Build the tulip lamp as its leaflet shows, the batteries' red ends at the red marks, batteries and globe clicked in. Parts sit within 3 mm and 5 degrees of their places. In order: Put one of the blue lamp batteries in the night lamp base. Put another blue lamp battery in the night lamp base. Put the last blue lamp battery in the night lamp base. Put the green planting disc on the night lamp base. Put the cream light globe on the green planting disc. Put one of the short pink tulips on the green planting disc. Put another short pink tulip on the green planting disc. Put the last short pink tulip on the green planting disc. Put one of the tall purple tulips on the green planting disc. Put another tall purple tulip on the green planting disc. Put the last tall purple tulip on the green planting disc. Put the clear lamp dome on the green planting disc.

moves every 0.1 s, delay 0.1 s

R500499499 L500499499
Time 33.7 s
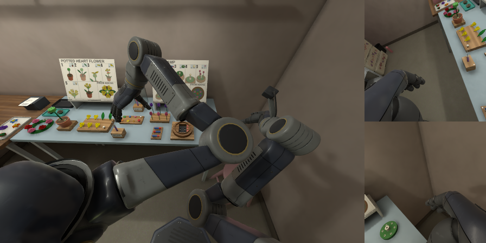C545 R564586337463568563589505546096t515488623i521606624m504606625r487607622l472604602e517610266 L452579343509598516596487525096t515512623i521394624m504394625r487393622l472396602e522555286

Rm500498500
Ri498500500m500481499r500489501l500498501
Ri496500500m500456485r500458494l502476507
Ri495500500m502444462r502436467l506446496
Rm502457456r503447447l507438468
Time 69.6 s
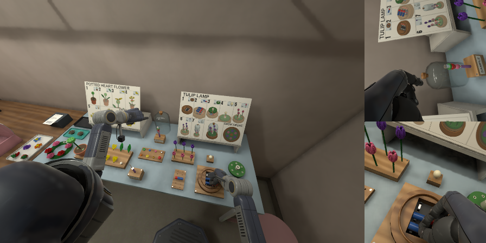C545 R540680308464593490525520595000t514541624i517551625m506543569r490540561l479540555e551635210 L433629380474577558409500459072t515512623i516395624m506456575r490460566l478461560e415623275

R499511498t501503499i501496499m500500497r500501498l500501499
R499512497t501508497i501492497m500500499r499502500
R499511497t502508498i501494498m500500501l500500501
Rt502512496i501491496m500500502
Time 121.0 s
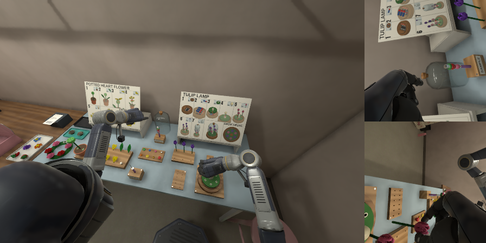C545 R530650312466576556414499449009t515530624i516563625m507545563r490542556l478541551e564635228 L433629380474577558409500459072t515512623i516395624m506456575r490460566l478461560e415623275

R526515477
R515518486
R507513493
hold
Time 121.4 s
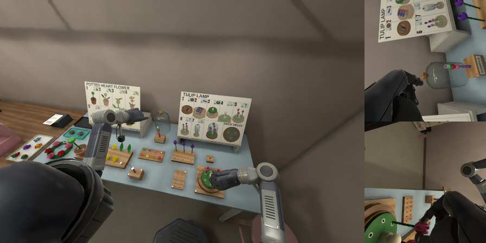C545 R539657304466575556414498449009t515530624i516563625m507545563r490543556l478542551e559636222 L433629380474577558409500459072t515512623i516395624m506456575r490460566l478461560e415623275

hold
hold
R500503500
R501507501
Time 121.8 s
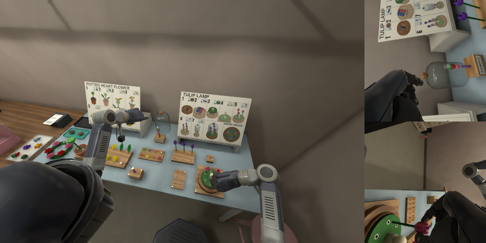C545 R539658304466576556414498449009t515530624i516563625m507545563r490543556l478542551e559636222 L433629380474577558409500459072t515512623i516395624m506456575r490460566l478461560e415623275

R501509500
R501508499
hold
R500501499
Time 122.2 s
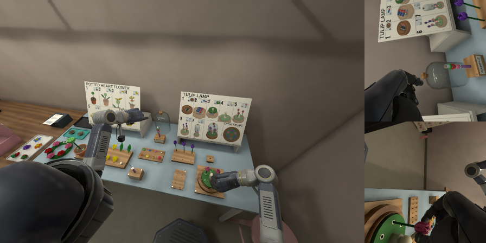C545 R540661304466576556414498449009t515530624i516563625m507545563r490543556l478542551e559636222 L433629380474577558409500459072t515512623i516395624m506456575r490460566l478461560e415623275

hold
hold
R499504497502500499500t501509498i501491498
R497508495503500499500t500503499i500497499
R498505496t500499500i500501500
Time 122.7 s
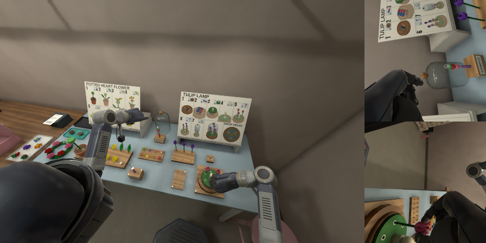C545 R539663304466575557414500449010t515529624i516564626m507545563r490543556l478542551e556636220 L433629380474577558409500459072t515512623i516395624m506456575r490460566l478461560e415623275

Rt500498500i500502500
R501500499t500497500i500503500
R501499499t500496500i500504500
R501489499t500495500i500505500m500499505r500499504l500498504
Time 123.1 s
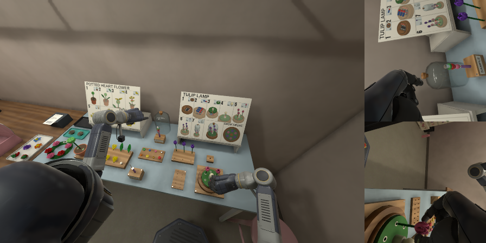C545 R539663304466575557414500449015t515526624i516567626m507545563r490543556l478542551e556636220 L433629380474577558409500459072t515512623i516395624m506456575r490460566l478461560e415623275

R500478501m500499506l500499503
R495472510500503500500t500498500m500500506r500498507l501498506
R489470522500507500500m499500506r500500504
R484475534500510500500m499500505r500500504l500500503
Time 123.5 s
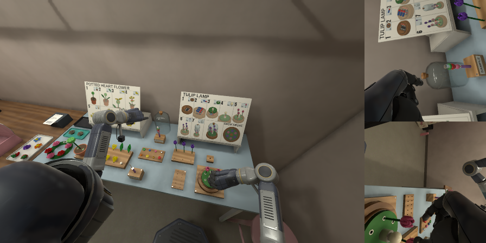C545 R537652309470575559411501454019t515523624i516571626m507544570r490541562l478539556e561635225 L433629380474577558409500459072t515512623i516395624m506456575r490460566l478461560e415623275

R479483541499512500500i499500500m500499504r500500502l500500502
R478490545499514500500m500500502r500500502
R477494547500514500500r500500502l501499502
R477498547500514500500m500500501l501500501
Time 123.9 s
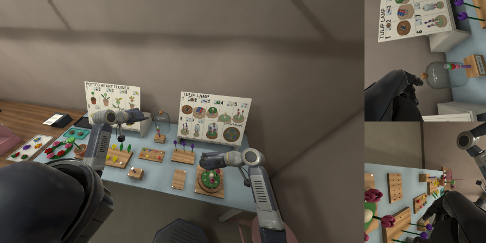C545 R528647329482576562404501472020t515523624i515571626m506543574r490541565l478539558e570632238 L433629380474577558409500459072t515512623i516395624m506456575r490460566l478461560e415623275

R478503546500515500500r500499501l501500501
R478509545500514501500
R480515543500512501500
R486522532500509500500
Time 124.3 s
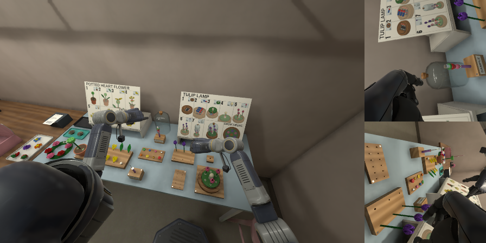C545 R518651350494578563400500491019t515523624i515571626m506543574r490540566l479539559e570627252 L433629380474577558409500459072t515512623i516395624m506456575r490460566l478461560e415623274

R492526519500507500500
R497524508
R500518500
R501510498
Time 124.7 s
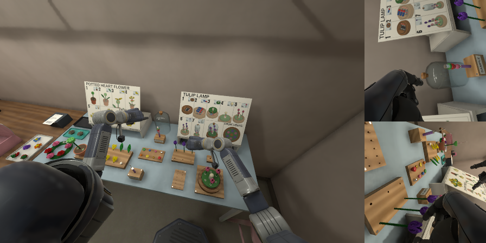C545 R516661355498578563400500497019t515523624i515571626m506543574r490540566l479539559e568626254 L433629380474577558409500459072t515512623i516395624m506456575r490460566l478461560e415623274

R501504498
hold
hold
R501500499t500505500i500494500
R502501499i500493500
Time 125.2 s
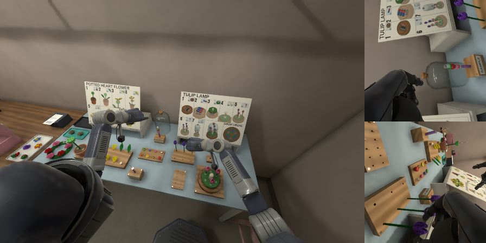C545 R516662355498578563400500497019t515523624i515571626m506543574r490540566l479539559e568627254 L433629380474577558409500459072t515512623i516395624m506456575r490460566l478461560e415623274

Rt500505500i500493500
Rt500505500i501493500
Rt500504500i501493500
Rt500501500i501496499
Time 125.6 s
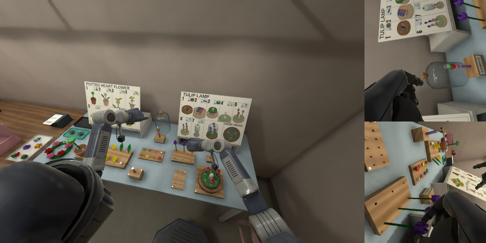C545 R516662355498578563400500497010t515528625i515564626m506543574r490540566l479539559e568627254 L433629380474577558409500459072t515512623i516395624m506456575r490460566l478461560e415623274

Rt501506498i501493497m500500499r500500499l500500499
Rt501511497i501489496m500500497r500500497l500500497
R501498498t501513496i501489496
R500495498t501513497i502489497m500500497r500500497
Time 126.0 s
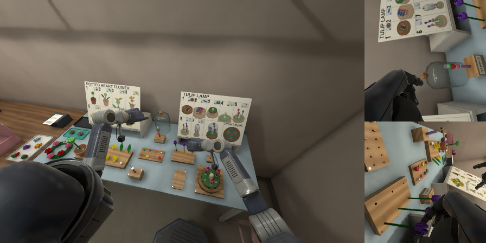C545 R516662355498578563400500497009t515528624i515562625m507543573r490540564l479539558e568627254 L433629380474577558409500459072t515512623i516395624m506456575r490460566l478461560e415623274

R500487498m500500497r500500497l501501498e505498502
R502478495m500500497l501501498
R509470487m500500497r500500497l501501498
R516467477499500501500i501488496m500500497r500501497l500500498
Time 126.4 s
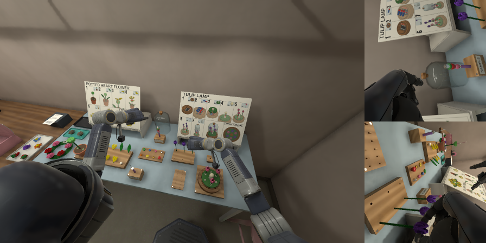C545 R517655353498578563400500497009t515529624i516562626m507544569r490540561l479540555e570627253 L433629380474577558409500459072t515512623i516395624m506456575r490460566l478461560e415623274

R524469469
R529475463498500501500m500500497r500501497l500500498
R532482460
R533489459498500501500m500500497r500501498l500501498
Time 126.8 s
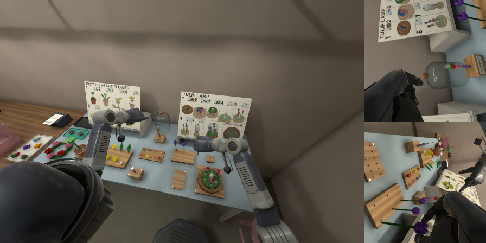C545 R527643340497578562400498497009t515529624i515562625m507544566r490541558l479540553e571631241 L433629380474577558409500459072t515512623i516395624m506456575r490460566l478461560e415623274

R532498460498500501500
R529507463498500500500
R521515474498500500500m500501499r500502499l500501499
R511519486
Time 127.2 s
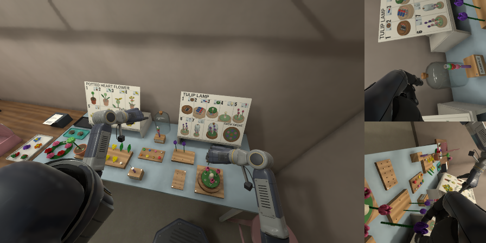C545 R540643324497579561400497498009t515529624i515562625m507544564r490542556l478541551e564635228 L433629380474577558409500459072t515512623i516395624m506456575r490460566l478461560e415623275

R505514494
hold
hold
hold
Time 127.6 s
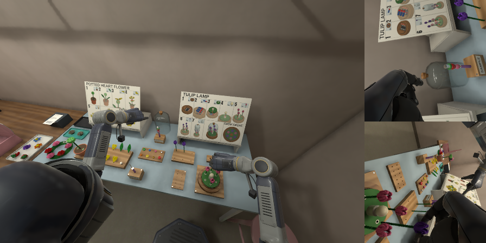C545 R542648321496580560400497498009t515529624i515562625m507545563r490543556l478542550e562635226 L433629380474577558409500459072t515512623i516395624m506456575r490460566l478461560e415623275

R500502497
R500504497
R501504498
R501504499
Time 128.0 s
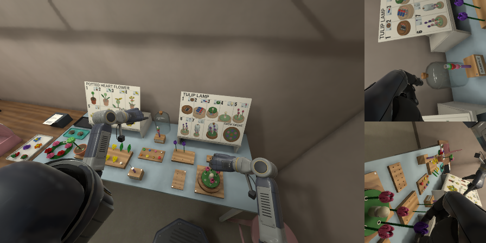C545 R542649321496580560400497498009t515529624i515562625m507545563r490543556l478542550e561635225 L433629380474577558409500459072t515512623i516395624m506456575r490460566l478461560e415623275

R501505499
R500506498
R500504498
hold
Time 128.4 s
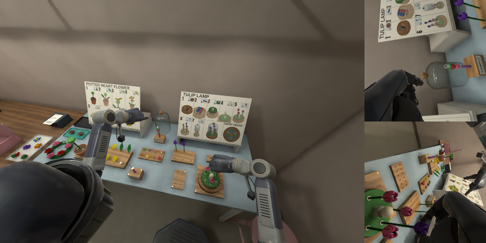C545 R542651321497580560400497498009t515529624i515562625m507545563r490543556l478542550e560636224 L433629380474577558409500459072t515512623i516395624m506456575r490460566l478461560e415623275

hold
R502504500499500500500t501509498i501491498
R502508501498500499500t500503499i500497499
R502505500t500499500i500501500
R501501499t500498500i500502500
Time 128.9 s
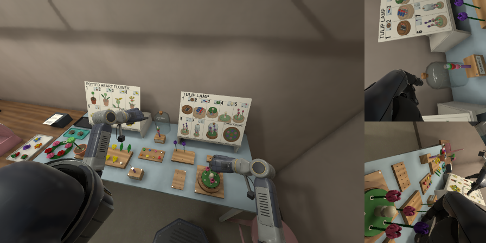C545 R542654321497581558400498498010t515528624i515563626m507545563r490543556l478542550e561635225 L433629380474577558409500459072t515512623i516395624m506456575r490460566l478461560e415623275

Rt500497500i500503500
R500498499t500496500i500504500
R500489499t500495500i500506500m500501503r500498504l501498504
R499479500500502500500t500497500m500499506l500499503
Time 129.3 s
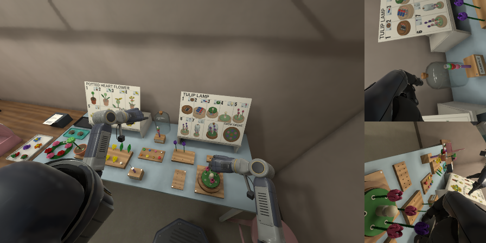C545 R543653321497581558400498498016t515524625i515567626m507545563r490543556l478542551e561635225 L433629380474577558409500459072t515512623i516395624m506456575r490460566l478461560e415623275

R492474507501508500500t500499500m499500507r500498507l501498506
R482475516501515500500m499500506l500499502
R471483525500523499500m500500505r500500502l501498503
R462491533501529499500m500499504r500500502l501499503
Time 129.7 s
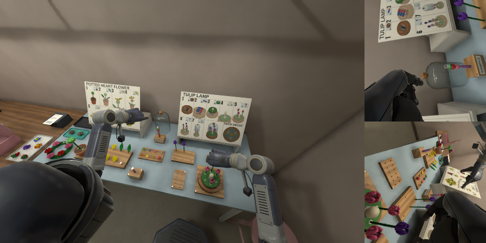C545 R537643327507581558401499515020t515523625i515571626m506544570r490541563l478540556e564635230 L433629380474577558409500459072t515512623i516395624m506456575r490460566l478461560e415623275

R460497535502532499500r500500502
R462502533502532499500l500500502
R463506533502533499500m500500501r500500502
R462510534503534499500l500501501
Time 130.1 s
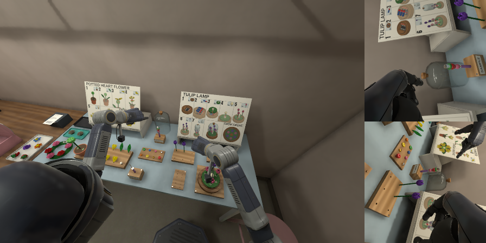C545 R522643342535581548419501558019t515523625i515571626m506543574r490541565l479539559e563630248 L433629380474577558409500459072t515512623i516395624m506456575r490460566l478461560e415623275

R464513533503532498500r500499501
R468516530502528498500
R472518526502524499500
R479522519501520500500
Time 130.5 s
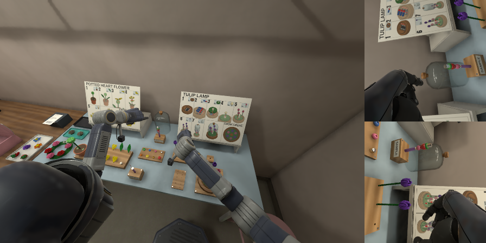C545 R508649356555579529453501588019t515523625i515571626m506543574r490540566l479539560e547619268 L433629380474577558409500459072t515512623i516395624m506456575r490460566l478461560e415623274

R487526512501515500500
R495524506501509499500
R500519501
R501511499
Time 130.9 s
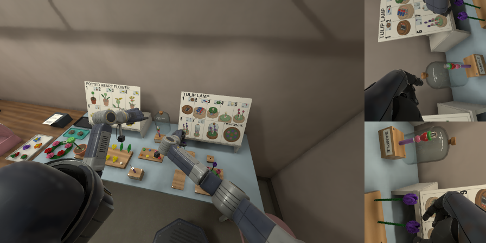C545 R502659361560578518471500596019t515523625i515571626m506543574r490540566l479539560e537613272 L434629380474577558409500459072t515512623i516395624m506456575r490460566l478461560e416623274

R501505498
hold
hold
R501500498t500503500i500496500
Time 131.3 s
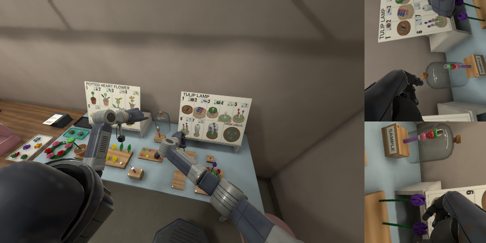C545 R502662361560578519470500596019t515523625i515571626m506543574r490540566l479539560e537614272 L434629380474577558409500459072t515512623i516395624m506456575r490460566l478461560e416623274

R502501498t500506500i500494500
Ri500493500
Rt500505500i500493500
Rt500505500i500493500
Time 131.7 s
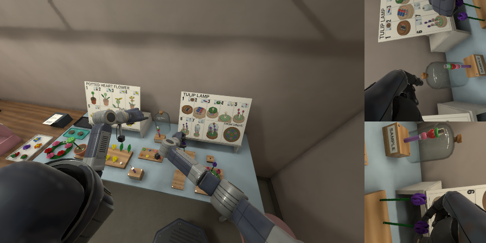C545 R503662361560578519470500596011t515528625i515565626m506543574r490540566l479539560e537614272 L434629380474577558409500459072t515512623i516395624m506456575r490460566l478461560e416623274

Rt500502499i500496499
Rt500506498i501493497m500500499r500500499l500500499
Rt501509497i502491496m500500497r500500497l500500497
R501498498
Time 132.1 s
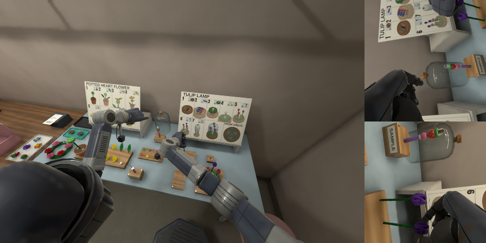C545 R503662361560578519470500596010t515528624i515562625m506544573r490540565l479539559e537614272 L434629380474577558409500459072t515512623i516395624m506456575r490460566l478461560e416623274

R501495498t501510498m500500497r500500497
R501488498i501491498m500500497r500500497l501501498
R500480496500500501500t501510498m500500497l501501498
R502474486m500500497r500500497l501501498
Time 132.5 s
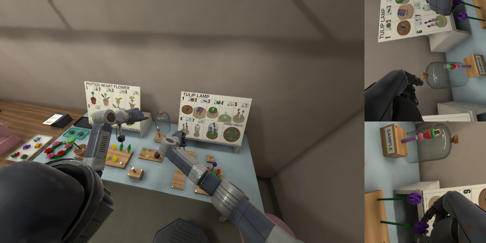C545 R503657360559578519470500596009t515529624i516563625m506544569r491540561l479540555e538614272 L434629380474577558409500459072t515512623i516395624m506456575r490460566l478461560e416623274

R505472475i501490497m500500497r500500497l500500498
R507474464t501511497i502489497m500500497l500500498
R510477457t501512497i502488497m500500497r499501497l500500498e517516483
R514482455501500500500m500500497l500501498
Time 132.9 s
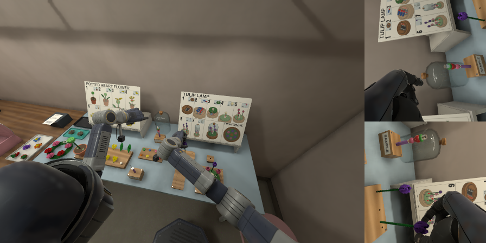C545 R505646346559579519470499595009t515529624i516563626m507544566r491540558l479540553e545621266 L434629380474577558409500459072t515512623i516395624m506456575r490460566l478461560e416623274

R518486455
R523489456m500501498r500501499l500501499
R527492458500501500500
R531496460
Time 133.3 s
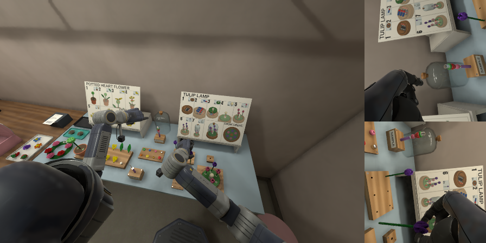C545 R514641327558579520470497595009t515529624i516562626m507545563r490541556l478542552e553630252 L434629380474577558409500459072t515512623i516395624m506456575r490460566l478461560e415623274

R534499463r500502499l500500499
R535505467500500500500
R533511472
R524515480
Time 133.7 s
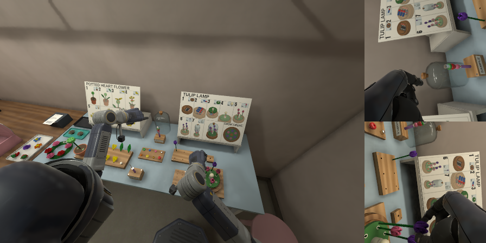C545 R528643313557579521470497595009t515529624i516563626m507545563r490543556l478542551e557636228 L433629380474577558409500459072t515512623i516395624m506456575r490460566l478461560e415623275

R513516489501501499500
R505511495
hold
hold
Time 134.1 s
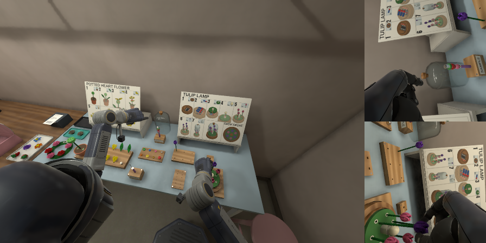C545 R532648311558579521471497595009t515529624i516563626m507545563r490543556l478542551e556636219 L433629380474577558409500459072t515512623i516395624m506456575r490460566l478461560e415623275

R501500499
hold
R501503500
R501505501
R500505501
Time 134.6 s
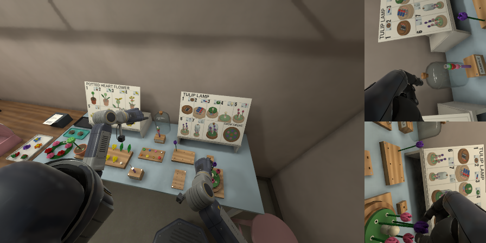C545 R532649311558579521471497596009t515529624i516563626m507545563r490543556l478542551e556636219 L433629380474577558409500459072t515512623i516395624m506456575r490460566l478461560e415623275

R500504500
R500505499
R501506498
R501504499
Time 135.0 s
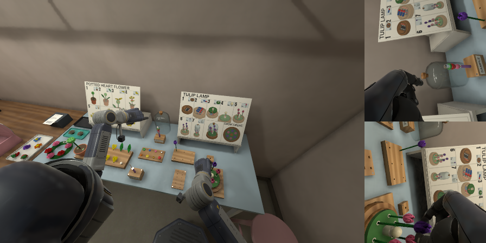C545 R532651311558579520471497596009t515529624i516563626m507545563r490543556l478542551e556636218 L433629380474577558409500459072t515512623i516395624m506456575r490460566l478461560e415623275

hold
hold
hold
R500504498501500501500t501506498i501494498
R500508498503500501500t501500500i500499500
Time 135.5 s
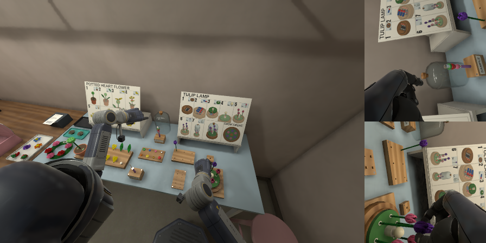C545 R532652312558579521471496596009t515529624i516563626m507545563r490543556l478542551e556636217 L433629380474577558409500459072t515512623i516395624m506456575r490460566l478461560e415623275

Rt500498500i500502500
Rt500497500i500503500
Rt500496500i500504500
R501499499t500494500i500507500m500500502r500499502l500499501
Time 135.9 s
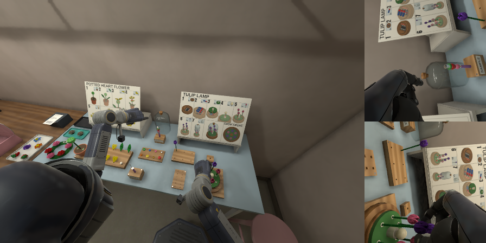C545 R531654311557579523471494595013t515527624i516565626m507545563r490543556l478542551e555636215 L433629380474577558409500459072t515512623i516395624m506456575r490460566l478461560e415623275

R501490499500499500500t500497500m500500506r500496503l501498505
R499479500500498500500r500498506l500499504
R492474507500492500500i499501499m500500506r500499504l501498504
R485475516500485500500m500499505r500500503l501499504
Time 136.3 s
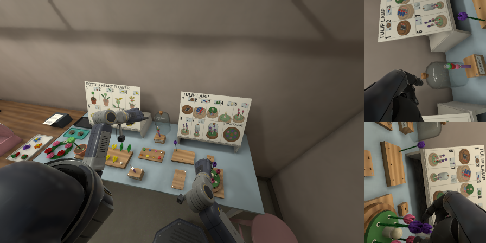C545 R531648312557579524468494594020t515523624i516571626m507545568r490540560l478540555e556636220 L433629380474577558409500459072t515512623i516395624m506456575r490460566l478461560e415623275

R477482527499477499500m500499505r500501504l501499504
R470490536499470499500m500500502
R468496538500465500500m500500502r500500503
R469500537500463500500l500500501
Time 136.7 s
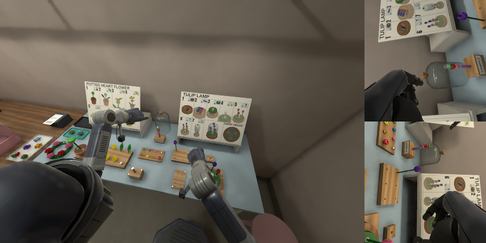C545 R519642326545578543434496575020t515523624i515571625m507544573r490541564l479539559e558635233 L433629380474577558409500459072t515512623i516395624m506456575r490460566l478461560e415623275

R471503536500463500500r500499501
R471506536500463500500r500500501e517485544
R471510536500463500500
R472514537500463499500
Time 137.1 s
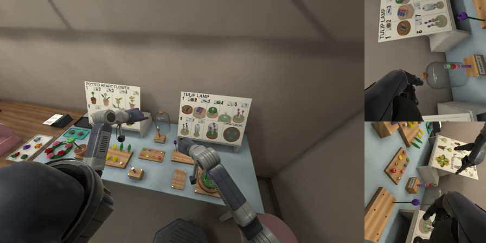C545 R504644343517578560404498529019t515523624i515571625m507543574r490540566l479539559e564628252 L433629380474577558409500459072t515512623i516395624m506456575r490460566l478461560e415623275

R473517535501467500500
R475519533501471501500
R481522526501477501500
R487524517501484501500
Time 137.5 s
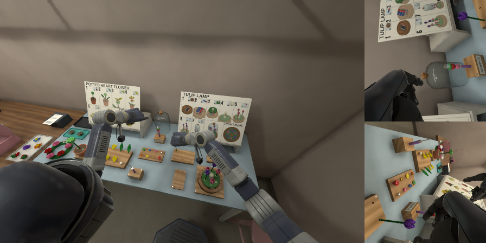C545 R492652359489578562402500482019t515523624i515571625m507543574r490541566l479539560e563615272 L433629380474577558409500459072t515512623i516395624m506456575r490460566l478461560e415623274

R493523507500490500500
R499519501
R501512498
hold
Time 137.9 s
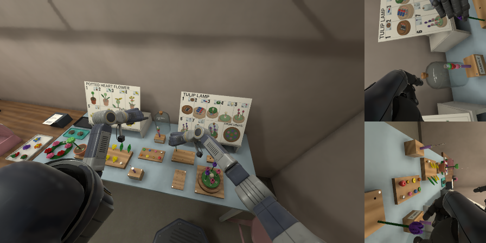C545 R489661362482578560404500470019t515523624i515571625m507543574r490541566l479539560e558613275 L433629380474577558409500459072t515512623i516395624m506456575r490460566l478461560e416623274

hold
hold
R501500500t500505500i500496500
R502501500
